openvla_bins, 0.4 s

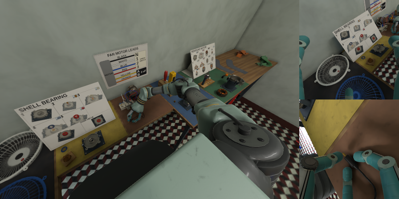R -141 151 757, -49 84 23, 53 7 84, 25, tips 0 -22 147, 18 7 145, -19 7 145. L -569 304 130, 2 -54 84, 98 -16 -13, 142, tips 0 82 147, 71 -41 147, -71 -41 147. Base. Head -33 48. Camera 678, 0 -67 -74

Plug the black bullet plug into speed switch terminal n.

128 128 128 128 128 128 27 128 127 128 116 121 124 139 122 124 128 128 128 128 128 128 255 128 128 128 128 128 128 128 128 128 128 128 128 128 128
